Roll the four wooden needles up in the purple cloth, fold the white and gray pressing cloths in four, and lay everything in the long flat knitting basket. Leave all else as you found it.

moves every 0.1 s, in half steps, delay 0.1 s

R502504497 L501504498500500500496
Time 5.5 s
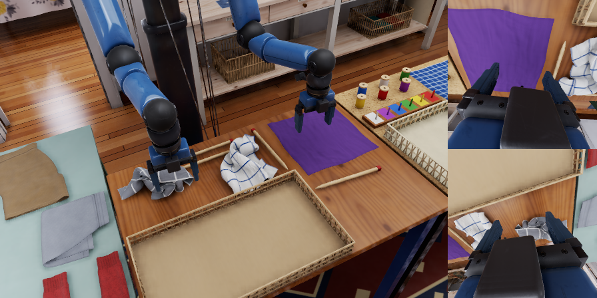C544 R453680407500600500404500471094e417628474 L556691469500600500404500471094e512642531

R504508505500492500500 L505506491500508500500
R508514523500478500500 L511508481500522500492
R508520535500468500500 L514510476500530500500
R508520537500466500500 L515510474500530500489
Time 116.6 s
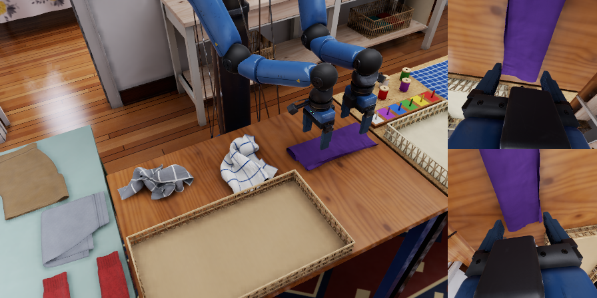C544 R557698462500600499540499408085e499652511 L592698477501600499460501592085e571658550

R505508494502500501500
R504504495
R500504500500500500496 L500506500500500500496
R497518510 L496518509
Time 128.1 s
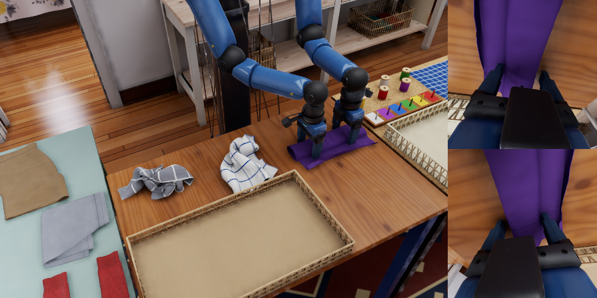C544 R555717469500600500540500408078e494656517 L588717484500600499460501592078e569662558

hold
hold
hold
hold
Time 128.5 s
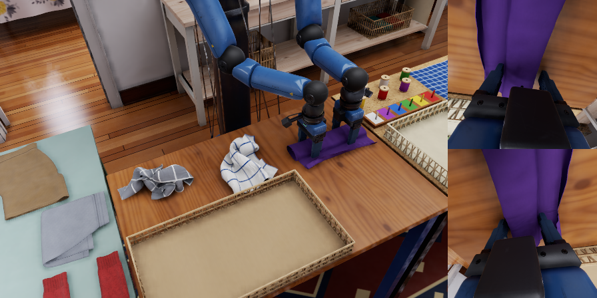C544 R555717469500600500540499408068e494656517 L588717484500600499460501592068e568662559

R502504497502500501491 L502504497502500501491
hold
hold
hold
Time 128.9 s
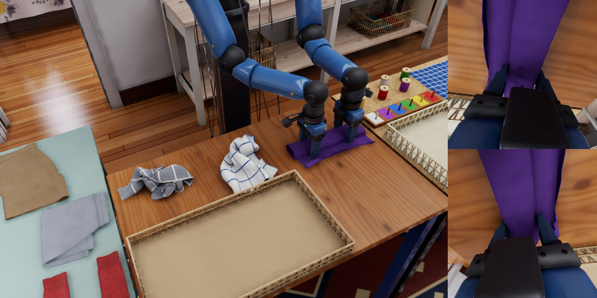C544 R555717469500600500540500408059e494656516 L588717484500600500460500592059e569661558

R501506498500500500490 L500506497500500500490
hold
hold
hold
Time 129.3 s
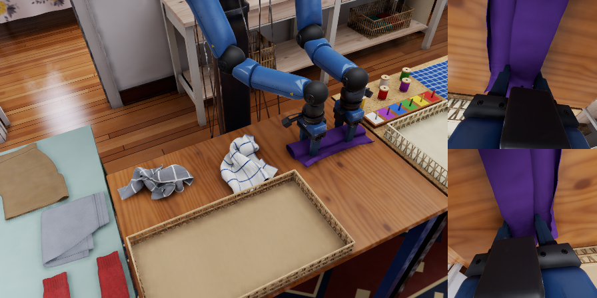C544 R555717469500600500540500408049e494656517 L588717484500600499460500592049e569661558

R502506497500500500490 L502506497502500501490
hold
hold
hold
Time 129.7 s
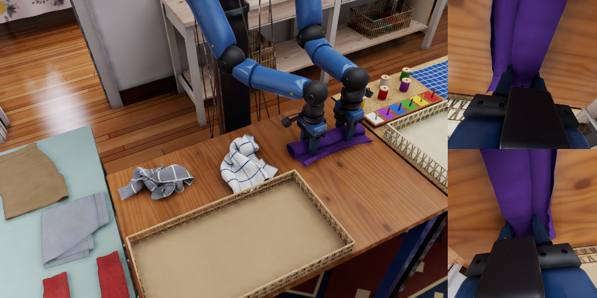C544 R555717469500600500540499408040e494656517 L588717484500600500460500592040e569661558

R502506497502500501490 L501506498501500498490
hold
hold
hold
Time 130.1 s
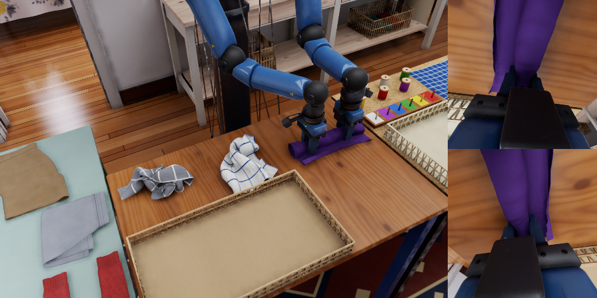C544 R555717469500600500540500408030e494656516 L588717484500600500460500592030e569661558

R503506500500500500490 L501506498500500500490
hold
R502506497 L501508498502500501500
hold
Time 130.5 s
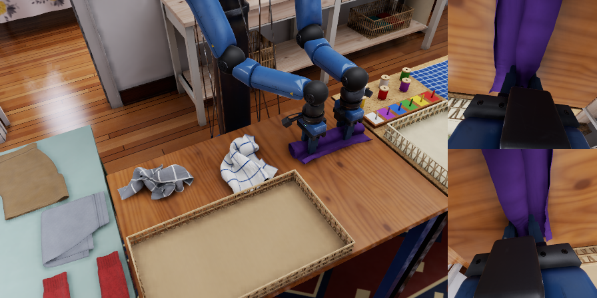C544 R555717469500600500540499408026e494656517 L588716484501600500460501592027e569661558

R502508497502500501490 L501508496502500501490
R502508497502500501490
R501508498502500501490
hold
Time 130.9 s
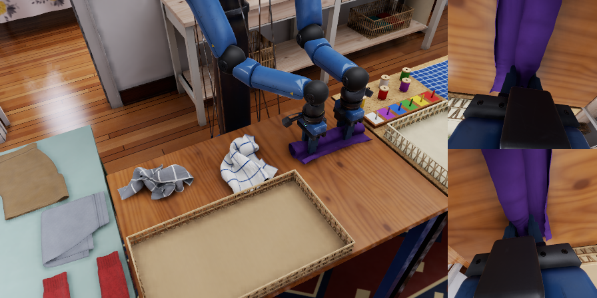C544 R555716469500600500540500408025e494656516 L588716484500600500460500592026e569661558

hold
hold
R502506497500500500500
hold
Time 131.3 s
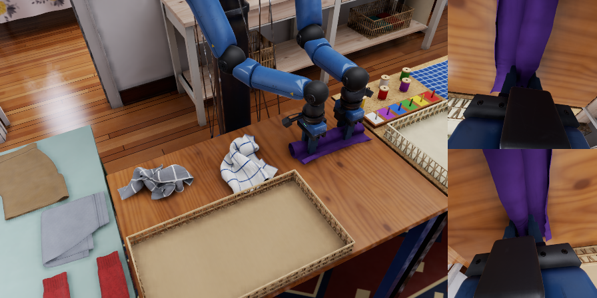C544 R555716469500600500540500408025e494656516 L588716484500600500461500592025e569661558

L501508498500498500490
hold
hold
L500508497502500501500
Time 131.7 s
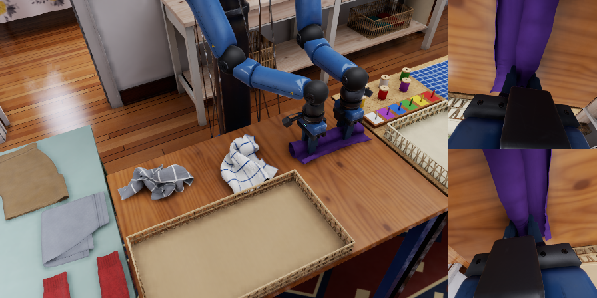C544 R555716469500600500541500409024e494656517 L588716484500600500460501592025e569661558

hold
hold
hold
hold
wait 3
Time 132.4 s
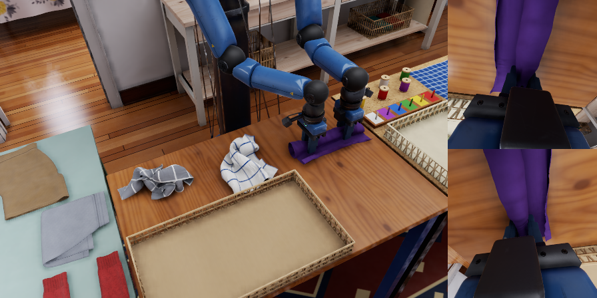C544 R555716469500600500541500409024e494656517 L588716484500600500461500592025e569661558

hold
hold
hold
L502508497
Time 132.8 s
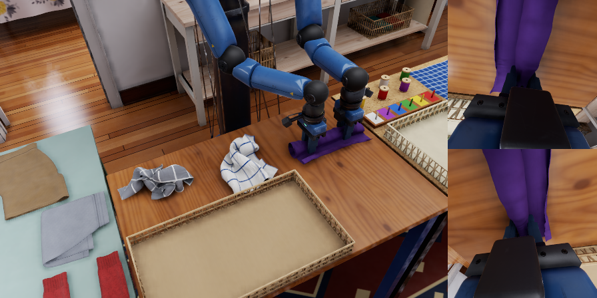C544 R555716469500600500540500408024e494656517 L588716484500600500461500592025e569661558

hold
hold
R502504497 L501504496
R502500497 L501500496
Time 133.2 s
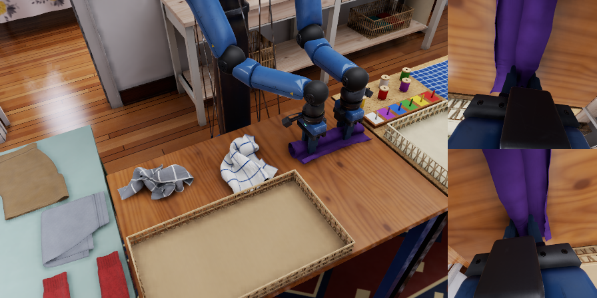C544 R555716469500600500540500408024e494656517 L588716484500600500461500592025e569661558

R502494497 L502494497
R502488497 L502488497
R501484498 L501484498
R500482500 L501482498
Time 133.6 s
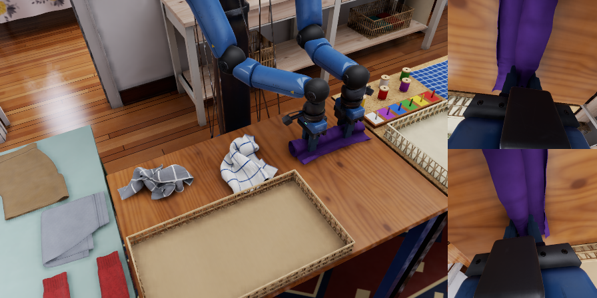C544 R555713469500600500540500408024e494656517 L588713484500600500461500592024e569661558

R500480500 L501480498
R501478498 L501478498
R501480498 L501478498
R501482498 L500480497
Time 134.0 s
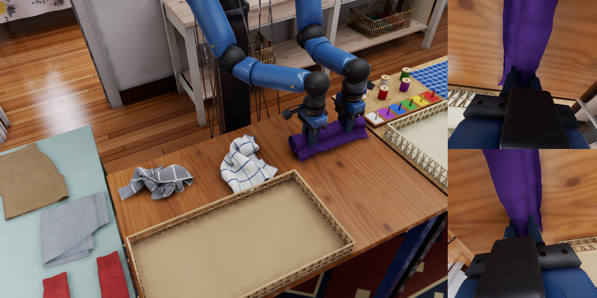C544 R555708470500600500540500408024e494656517 L588708484500600500461500592024e569661558

R502484497 L501484496
R502484497 L501486496
R504486495 L502486494
R504488495 L502488494
